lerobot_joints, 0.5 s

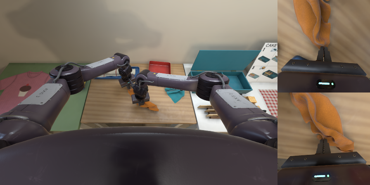R joints 59 13 -96 76 -69 -26 140, 411 -10 34, 0 0 -100, 18 -98 0, 2. L joints 64 10 -94 47 -65 -13 -26, 546 78 34, 1 -2 -100, -47 88 -2, 2. Torso joints 864. Base. Head 0 62. Camera 122 0 755, 47 0 -88, 0 -100 0
{"right_j1.pos": 59.2, "right_j2.pos": 12.8, "right_j3.pos": -96.0, "right_j4.pos": 76.1, "right_j5.pos": -69.1, "right_j6.pos": -26.0, "right_j7.pos": 139.7, "right_grip.pos": 2, "left_j1.pos": 64.3, "left_j2.pos": 9.6, "left_j3.pos": -93.8, "left_j4.pos": 47.5, "left_j5.pos": -65.3, "left_j6.pos": -12.8, "left_j7.pos": -26.3, "left_grip.pos": 2, "t1.pos": 863.7, "forward.pos": 0.0, "left.pos": 0.0, "turn_left.pos": 0.0, "pan.pos": 0.0, "tilt.pos": 62.0}

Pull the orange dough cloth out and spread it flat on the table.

{"right_j1.pos": 59.1, "right_j2.pos": 12.6, "right_j3.pos": -96.0, "right_j4.pos": 76.0, "right_j5.pos": -69.1, "right_j6.pos": -26.1, "right_j7.pos": 139.8, "right_grip.pos": 2, "left_j1.pos": 64.3, "left_j2.pos": 9.6, "left_j3.pos": -93.8, "left_j4.pos": 47.5, "left_j5.pos": -65.3, "left_j6.pos": -12.8, "left_j7.pos": -26.3, "left_grip.pos": 5, "t1.pos": 863.8, "forward.pos": 0.0, "left.pos": -0.1, "turn_left.pos": 0.0, "pan.pos": 0.0, "tilt.pos": 61.9}
